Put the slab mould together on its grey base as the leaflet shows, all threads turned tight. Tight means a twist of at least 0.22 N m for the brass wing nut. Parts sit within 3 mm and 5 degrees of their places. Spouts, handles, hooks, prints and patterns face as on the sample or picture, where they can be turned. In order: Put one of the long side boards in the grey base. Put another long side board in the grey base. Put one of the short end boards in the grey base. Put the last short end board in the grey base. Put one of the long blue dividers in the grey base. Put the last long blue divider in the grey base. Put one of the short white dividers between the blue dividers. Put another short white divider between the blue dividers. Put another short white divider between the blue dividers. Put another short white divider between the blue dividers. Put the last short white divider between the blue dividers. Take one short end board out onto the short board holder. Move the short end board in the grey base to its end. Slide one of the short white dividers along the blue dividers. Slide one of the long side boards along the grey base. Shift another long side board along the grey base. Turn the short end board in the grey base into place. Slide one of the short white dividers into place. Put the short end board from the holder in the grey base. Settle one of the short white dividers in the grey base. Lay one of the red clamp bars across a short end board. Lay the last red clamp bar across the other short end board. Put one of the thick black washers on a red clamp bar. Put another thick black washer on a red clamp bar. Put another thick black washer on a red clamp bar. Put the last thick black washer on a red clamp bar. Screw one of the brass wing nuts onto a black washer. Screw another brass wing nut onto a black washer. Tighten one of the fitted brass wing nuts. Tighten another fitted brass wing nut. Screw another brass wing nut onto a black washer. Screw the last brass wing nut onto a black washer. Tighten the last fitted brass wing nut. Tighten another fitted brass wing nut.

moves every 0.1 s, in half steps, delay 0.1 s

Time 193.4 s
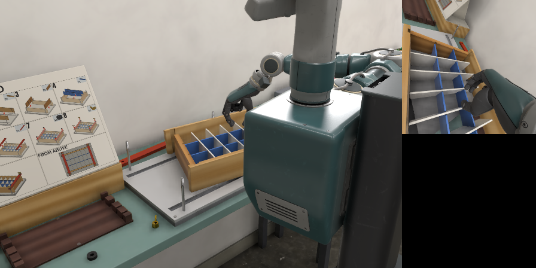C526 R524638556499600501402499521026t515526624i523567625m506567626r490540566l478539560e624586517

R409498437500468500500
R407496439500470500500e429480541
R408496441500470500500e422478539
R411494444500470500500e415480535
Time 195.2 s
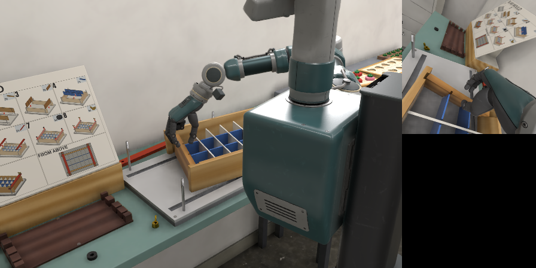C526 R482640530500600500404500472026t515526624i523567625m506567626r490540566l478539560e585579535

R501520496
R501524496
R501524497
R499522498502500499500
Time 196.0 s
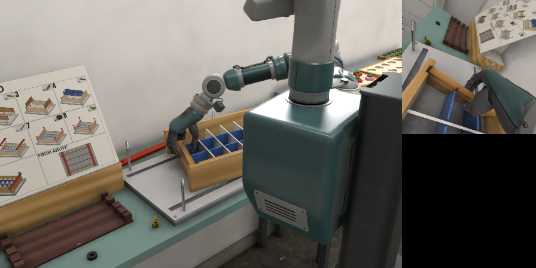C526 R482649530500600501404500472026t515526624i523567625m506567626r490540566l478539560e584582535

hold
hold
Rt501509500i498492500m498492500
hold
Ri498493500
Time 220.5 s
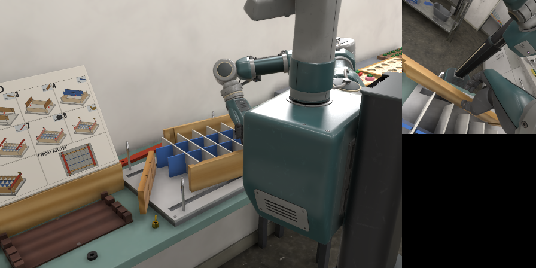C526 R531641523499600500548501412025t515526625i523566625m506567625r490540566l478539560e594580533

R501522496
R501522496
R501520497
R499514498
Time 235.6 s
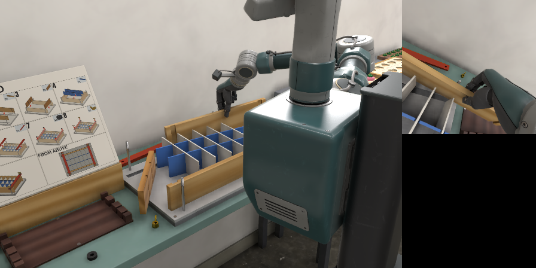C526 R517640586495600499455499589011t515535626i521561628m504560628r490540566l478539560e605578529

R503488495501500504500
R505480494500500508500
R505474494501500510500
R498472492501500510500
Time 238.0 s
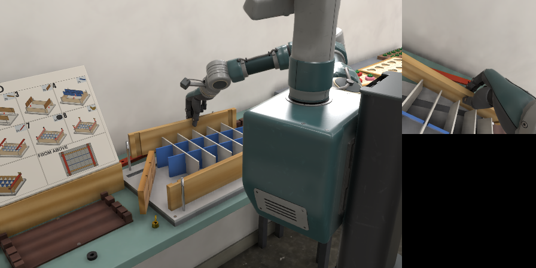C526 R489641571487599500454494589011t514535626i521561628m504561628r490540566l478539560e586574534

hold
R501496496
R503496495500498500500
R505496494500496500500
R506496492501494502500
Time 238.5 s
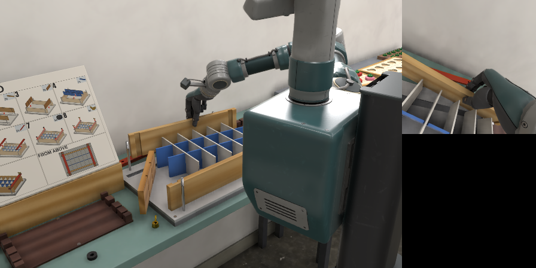C526 R489641571487599500454494589011t514535626i521561628m504561628r490540566l478539560e587574534

R505496490501492502500
R507496489501490502500
R507498487500490500500
R507498487500490500500
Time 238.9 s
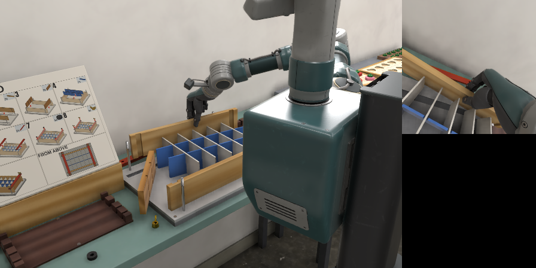C526 R490641569486599500449493586011t515535626i521561628m504560628r490540566l478539560e589575534

R507496489499490503500
R507496489499490503500
R507496489501490502500
R507498489500490500500
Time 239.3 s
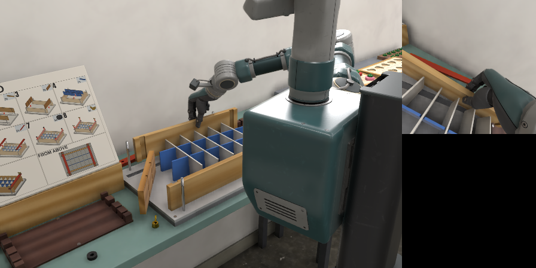C526 R492641568486599498443493582011t515535626i521561628m504560628r490540566l478539560e593575533

R507498489500492500500
hold
R503496495500498500500
hold
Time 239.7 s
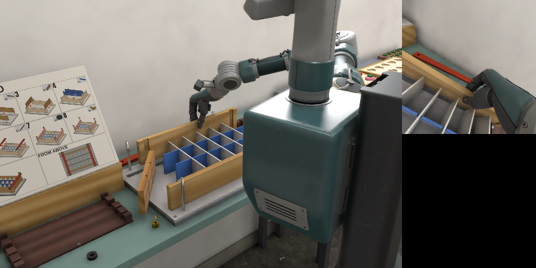C526 R493641566486599498439493579011t515535626i521561628m504560628r490540566l478539560e595576532

hold
R498498494
R495498491499498503500
R488498487
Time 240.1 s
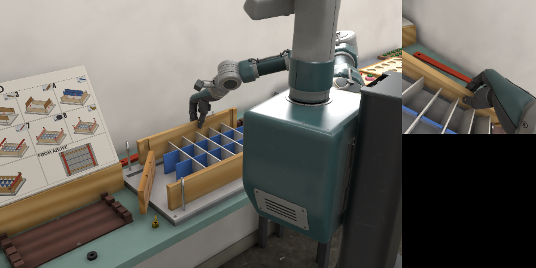C526 R493642566486599498438493578011t515535626i521561628m504560628r490540566l478539560e595576532

R484498484
R481498481
R481500481498498501500
R479500481
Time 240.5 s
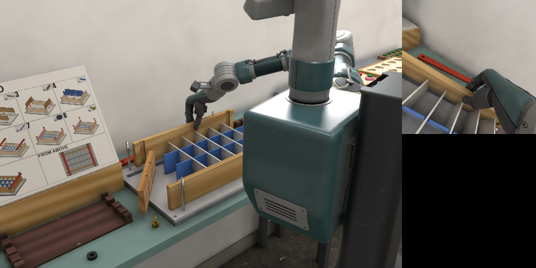C526 R489642563485599497437493578011t515535626i521561628m504560628r490540566l478539560e592576533

R481500481
R484498484498498501500
R487498485e488494502
R492498488501498502500e490494501
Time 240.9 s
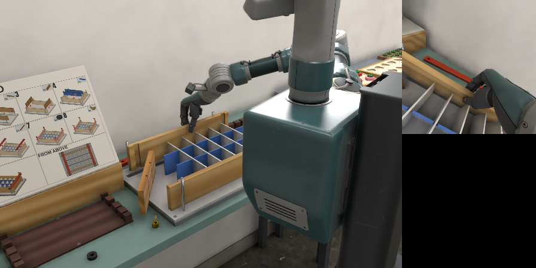C526 R485642560485599495436494577011t515535626i521561628m504560628r490540566l478539560e589576534

R494498489501498502500
R493496490500496500500
R493498490
R495498491500498500500
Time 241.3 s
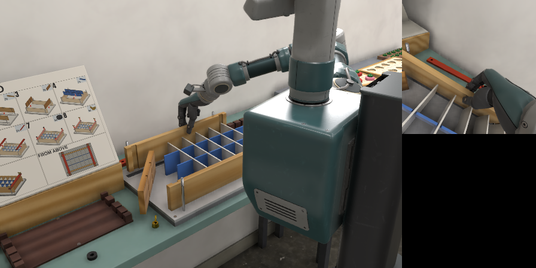C526 R483642558485599495435494576011t515535626i521561628m504560628r490540566l478539560e587574534

hold
hold
hold
R499498496
hold
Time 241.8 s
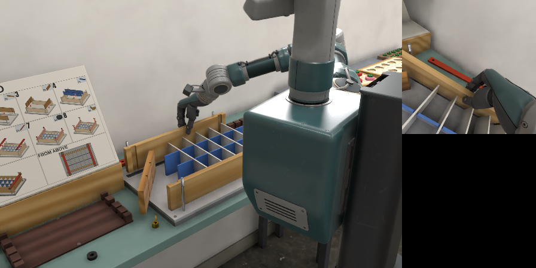C526 R483643558485599495435494575011t515535626i521561628m504560628r490540566l478539560e587574534

hold
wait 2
R501500497
R501502497
R499506498500502500500
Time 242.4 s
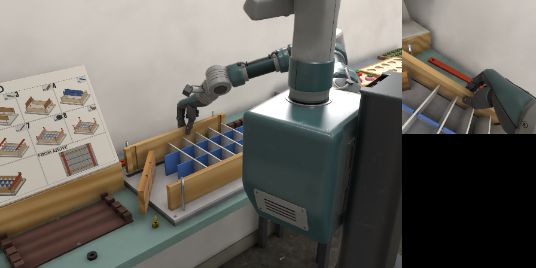C526 R483643558485599495435494575011t515535626i521561628m504560628r490540566l478539560e587575534

R499506498
R499506496500502500500
R499506498
R499506498502498499500
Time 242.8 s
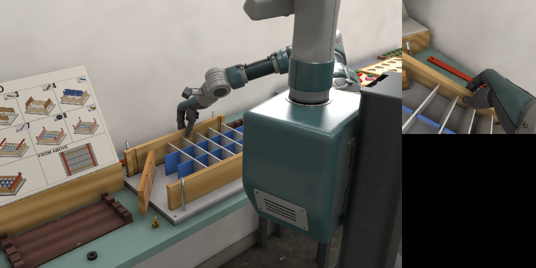C526 R483645558485599496436494576011t515535626i521561628m504560628r490540566l478539560e586575534

R499506498
R499506498500498500500
R499504496499498503500
R498506494
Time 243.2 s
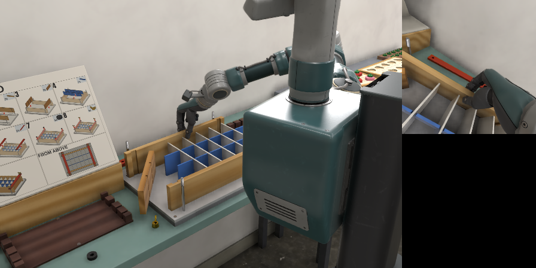C526 R482647558485599496434493575011t515535626i521561628m504560628r490540566l478539560e585576535

R500508494498500501500
R499498498500500500500
R499498498500500500500
hold
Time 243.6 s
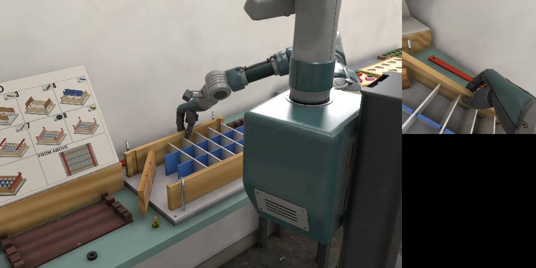C526 R482647558485599496434493575011t515535626i521561628m504560628r490540566l478539560e585576535

hold
hold
hold
R501498496500502500500
R503498495
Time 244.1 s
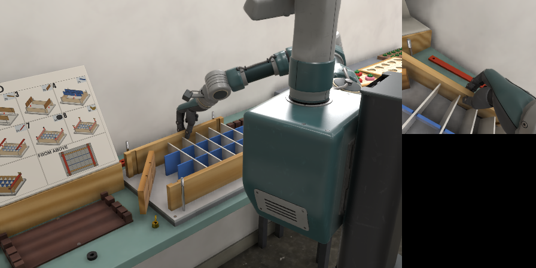C526 R482647558485599495434493575011t514535626i521561628m504561628r490540566l478539560e585576535

R503498497500504500500
hold
R501502497
R501504496
R498508494
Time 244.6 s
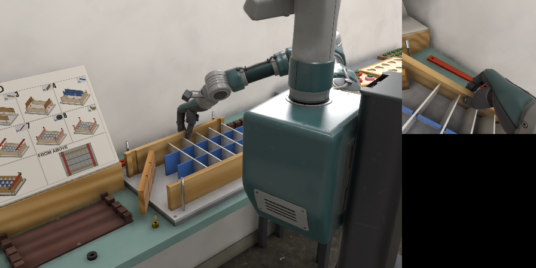C526 R482647558484599496436493576011t514536626i521561628m504561628r490540566l478539560e585576535

R499510496
R501498497
R501498496
hold
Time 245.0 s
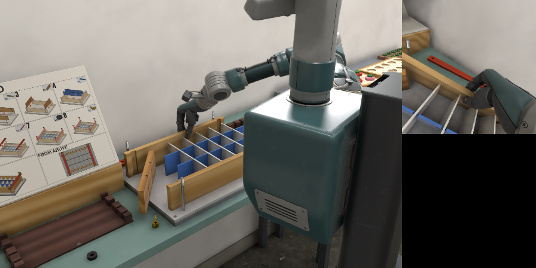C526 R482647557484599496436493577011t514536626i521561628m504561628r490540566l478539560e585577535

hold
hold
hold
R499498496500502500500
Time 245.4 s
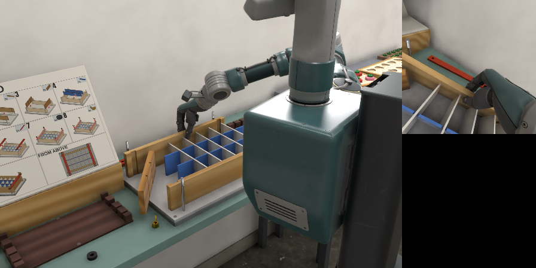C526 R482647557485599496436493577011t514536626i521561628m504561628r490540566l478539560e585577535

R499494496500504500500
R499492496501504497500
R501492497
R502494499502502499500
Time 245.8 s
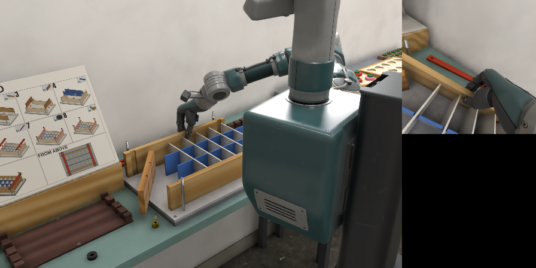C526 R482647557486599496438494578011t514536626i521561628m504561628r490540566l478539560e585576535

R502500499502500499500
R499504496500498500500
R498504494499498503500
R499504496499500503500
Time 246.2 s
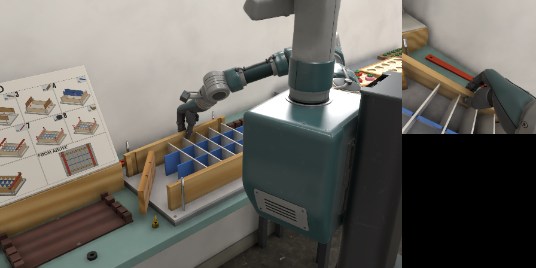C526 R482647557486599497438494578011t514536626i521561628m504561628r490540566l478539560e584577535

R499506496
R499506496499500503500
R499504496
R501504496
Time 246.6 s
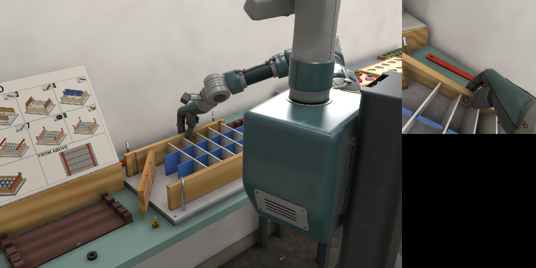C526 R482649558485599496438493578011t514536626i521561628m504561628r490540566l478539560e585577535

hold
R499498496
hold
hold
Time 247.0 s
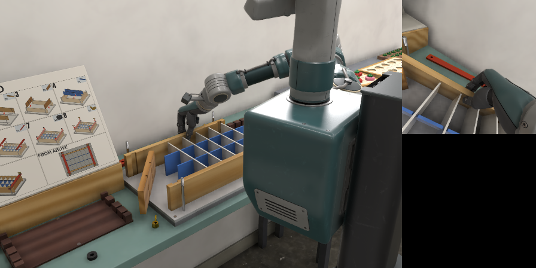C526 R483649557484599496438493578011t514536626i521561628m504561628r490540566l478539560e585578535

hold
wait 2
R498500494t498503498i500491497m500492497
Rt500501499i500497499m500498499
R498496494t500501500i500501500m500501500
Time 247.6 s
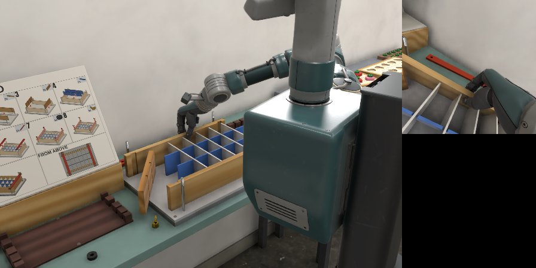C526 R482649557484599496438493578012t513533626i521559627m504560628r490540566l478539560e585578535

R499488496t501502500i499503501m500503501
R499476496t501501500i499503500m500503500
R498466494502498499500t501499500i499503500m500503500
R492460482501492497500t501495499i500504499m500505499
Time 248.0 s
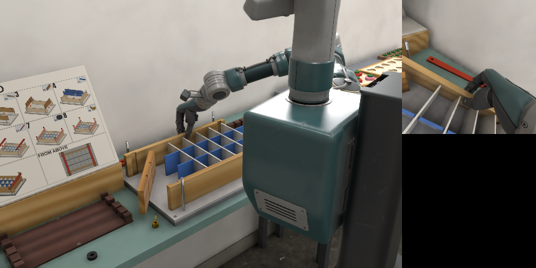C526 R482645557484599496437493578016t514533626i520563628m504563628r490540566l478539560e585577535

R484456469503486497500t501491498i502506498m501508498
R472458450505478496500t501494499m502504498
R462466434507472496500i503502499m502500498e475478501
R455480418507468496500t501500500i502499500e461476502
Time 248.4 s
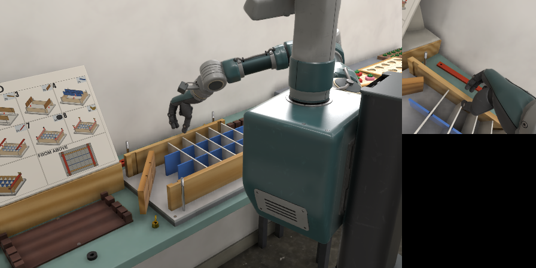C526 R477637549487599497428493569029t515526625i522569626m505569626r490540566l478539560e584574535

R452492406506464494500
R454500399506462494500
R455504399505462494500t500501500m500499500
R457506398504462492500e439488498
